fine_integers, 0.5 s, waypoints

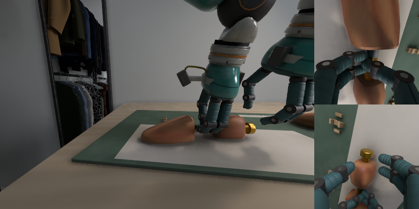R 448 -235 85, 40 5 -92, -89 -22 -40, 38, tips 0 -28 145, 12 27 147, -12 27 147. L 458 -113 45, 34 6 -94, 94 2 34, 0, tips 0 0 140, 12 -7 143, -12 -5 142. Base. Head 0 10. Camera 183 0 145, 98 0 -17, 0 -100 0
44813,-23456,8544,-22125,17479,-4212,3775,0,-2773,14541,1152,2712,14685,-1152,2712,14660,45789,-11333,4468,20249,20834,4203,0,0,-3,13968,1152,-651,14321,-1151,-526,14237,0,0,0,0,1761

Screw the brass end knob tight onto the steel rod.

45089,-23339,9085,-21470,17923,-3703,3749,0,-2800,14521,1151,2720,14679,-1152,2740,14649,45889,-11357,4704,20259,20850,4200,0,0,-2330,12409,1152,1534,13241,-1152,1507,13260,21,-2,-3,-14,1766
